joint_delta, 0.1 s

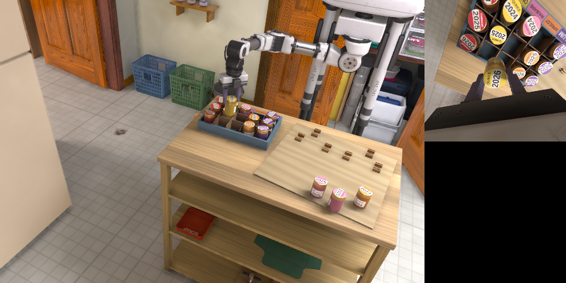R joints 81 94 -80 78 92 -101 -49, 681 -399 1026, 0 0 -100, -72 70 0, 47. Torso joints 665. Base. Camera 1907 52 1783, -73 -31 -60, -43 90 6

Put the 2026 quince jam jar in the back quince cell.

R504492496460483506454490
